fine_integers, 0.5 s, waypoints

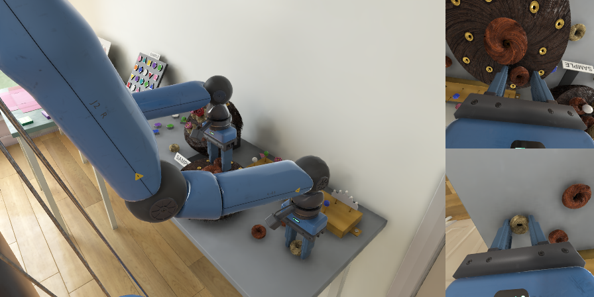R 488 -303 14, 0 0 -100, -6 100 0, 36. L 474 0 104, 0 0 -100, -6 100 0, 49. Camera 59 -595 620, 49 68 -54, 80 -59 -2
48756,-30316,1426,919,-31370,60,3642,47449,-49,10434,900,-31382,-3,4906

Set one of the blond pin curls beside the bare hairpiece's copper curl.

48748,-29736,5460,913,-31371,66,3078,46950,877,13204,-199,-31573,31,4906
